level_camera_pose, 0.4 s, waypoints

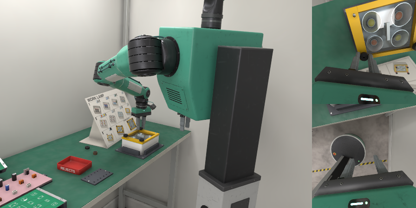R 175 455 1362, 0 100 0, 49 0 87, 56. L -58 540 1566, 0 100 0, -79 0 -61, 24. Base. Camera 635, 1 24 97, 100 -6 0
R544614591500600500549500587056 L486635642500600500421500439024 B500500500

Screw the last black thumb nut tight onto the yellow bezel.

L485635642500600500420500440039
